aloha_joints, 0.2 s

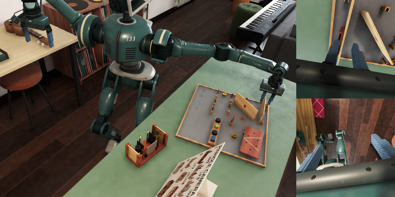R joints -17 139 42 91 -42 100 -148, 393 -276 395, 0 0 -100, 0 -100 0, 110. L joints 92 111 -87 39 -95 92 102, 33 820 108, 0 1 -100, -10 -99 -1, 29. Torso joints 333. Base. Camera 1231 466 976, -73 -19 -65, -31 95 7
[1.609, 1.929, -1.526, 0.674, -1.650, 1.599, 1.780, 0.26, -0.305, 2.434, 0.730, 1.594, -0.737, 1.744, -2.583, 1.00, 0.333, 0.000, 0.000, 0.000]

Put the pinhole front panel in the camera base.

[1.628, 1.915, -1.561, 0.649, -1.634, 1.587, 1.761, 0.15, -0.305, 2.435, 0.730, 1.594, -0.737, 1.744, -2.583, 1.00, 0.333, 0.000, 0.000, 0.000]
